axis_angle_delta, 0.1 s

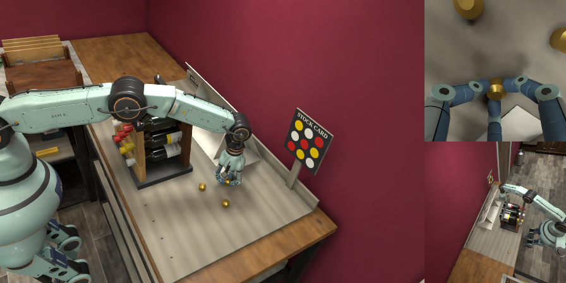R 637 -271 32, 1 -1 -100, -15 99 -1, 19, tips 0 -16 145, 16 10 145, -16 8 145. Base. Camera 121 -854 868, 44 62 -65, 86 -50 11

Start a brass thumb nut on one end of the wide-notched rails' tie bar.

position: -0.1 0.1 2.2; rotation: 0.33 0.92 -0.22 0.2; gripper: 1.8; thumb: 0.0 2.7 -1.8; index: -3.4 -2.0 -2.7; middle: 3.4 -1.7 -2.6
base: 0.0 0.0 0.0
